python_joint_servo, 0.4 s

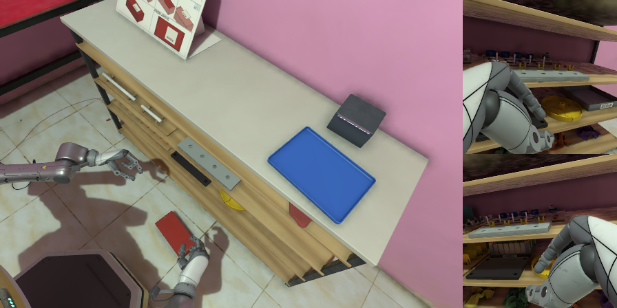R joints -11 42 -33 123 -10 -20 87, 485 -172 475, 34 71 -62, 93 -15 33, 9, tips 16 32 134, 17 68 135, 7 47 81, -11 44 72. L joints 1 47 -32 121 43 -19 44, 529 163 475, 14 -77 -62, -94 9 -33, 10, tips 15 -32 134, 17 -68 135, 6 -48 80, -11 -44 71. Torso joints 360. Base. Camera 381 -359 1372, 45 30 -84, 66 -75 9
right.servo_j([-0.184, 0.739, -0.584, 2.149, -0.176, -0.341, 1.525])
right.gripper.move(0.009)
right.move_thumb(0.016, 0.032, 0.134)
right.move_index(0.017, 0.068, 0.135)
right.move_middle(0.007, 0.047, 0.081)
right.move_ring(-0.011, 0.044, 0.072)
left.servo_j([0.018, 0.813, -0.553, 2.106, 0.752, -0.340, 0.762])
left.gripper.move(0.010)
left.move_thumb(0.015, -0.032, 0.134)
left.move_index(0.017, -0.068, 0.135)
left.move_middle(0.006, -0.048, 0.080)
left.move_ring(-0.011, -0.044, 0.071)
torso.move(0.360)
base.move(0.000, 0.000, 0.000)

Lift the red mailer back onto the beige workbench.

right.servo_j([-0.180, 0.748, -0.583, 2.162, -0.171, -0.352, 1.528])
right.move_index(0.017, 0.069, 0.135)
right.move_ring(-0.011, 0.043, 0.071)
left.servo_j([0.018, 0.817, -0.547, 2.119, 0.745, -0.350, 0.775])
left.move_index(0.016, -0.068, 0.135)
left.move_middle(0.006, -0.047, 0.080)
torso.move(0.317)
